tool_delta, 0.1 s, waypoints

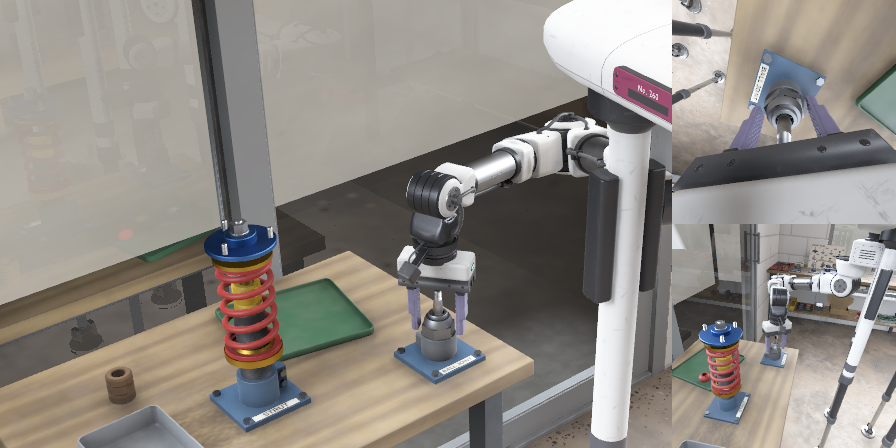R 94 925 1499, 0 100 0, -95 0 33, 60. Base. Camera 991, -3 44 90, 100 7 0

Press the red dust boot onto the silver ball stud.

R500500488500500501500 B500500500
